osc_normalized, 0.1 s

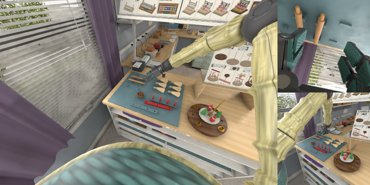R 802 224 128, 1 69 -72, -100 3 1, 70. Camera 125 30 660, 64 26 -72, 38 -93 0

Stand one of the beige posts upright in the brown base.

[0.025, 0.120, -0.051, 0.003, 0.001, 0.010, -0.25]
